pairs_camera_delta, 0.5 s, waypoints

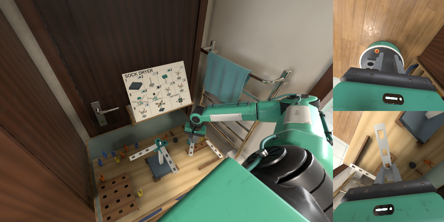R 156 174 862, -1 75 66, -97 -17 19, 21. L -291 956 359, 0 75 66, -63 -51 58, 30. Base. Head -38 42. Camera 1658, 0 -75 -66

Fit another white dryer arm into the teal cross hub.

R: position x=-70 y=-63 z=-64 rotation rx=-1.0 ry=+40.8 rz=+36.1 grip=-11 | L: position x=+0 y=+0 z=+0 | base forward=+0 left=+0 turn_left=+0.0 | head pan=+0.1 tilt=+0.1
